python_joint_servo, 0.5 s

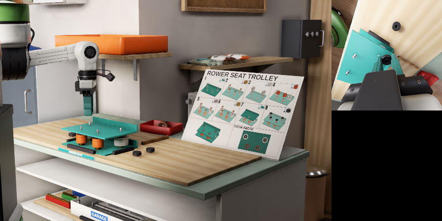R joints -24 83 83 93 -83 -97 -154, 780 -195 119, 1 0 -100, 100 -8 1, 27. Torso joints 427. Base. Camera -1092 -309 449, 98 -9 -17, -9 -100 0
arm.servo_j([-0.425, 1.448, 1.454, 1.629, -1.446, -1.693, -2.682])
arm.gripper.move(0.027)
torso.move(0.427)
base.move(0.000, 0.000, 0.000)

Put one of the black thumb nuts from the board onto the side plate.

arm.servo_j([-0.427, 1.417, 1.461, 1.715, -1.430, -1.704, -2.852])
arm.gripper.move(0.015)
